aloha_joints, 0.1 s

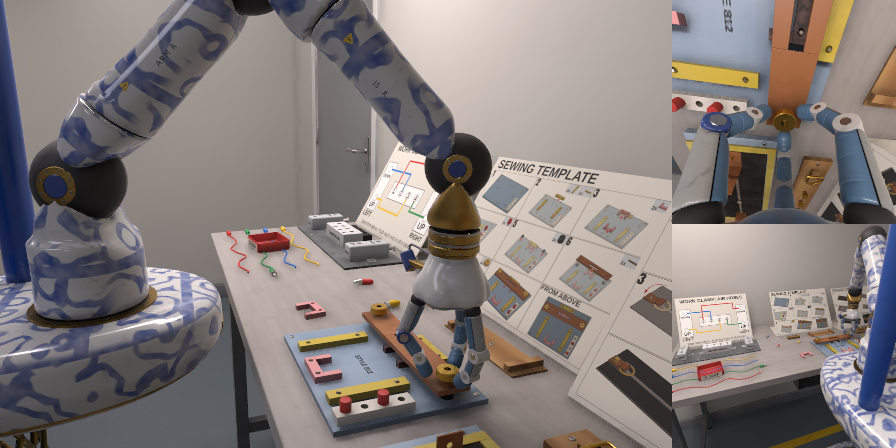R joints 21 38 -8 101 7 41 -10, 482 -215 49, 0 0 -100, 93 -37 0, 34, tips 0 -25 146, 22 13 147, -22 13 147. Torso joints 535. Base. Camera 177 -697 360, 31 93 -22, 95 -32 0
[0.367, 0.659, -0.136, 1.771, 0.123, 0.722, -0.183, 0.24, 0.000, -0.025, 0.146, 0.022, 0.013, 0.147, -0.022, 0.013, 0.147, 0.535, 0.000, 0.000, 0.000]

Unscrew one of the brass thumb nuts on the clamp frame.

[0.276, 0.670, -0.258, 1.773, 0.237, 0.732, 0.223, 0.24, 0.000, -0.025, 0.146, 0.022, 0.013, 0.147, -0.021, 0.013, 0.147, 0.535, 0.000, 0.000, 0.000]
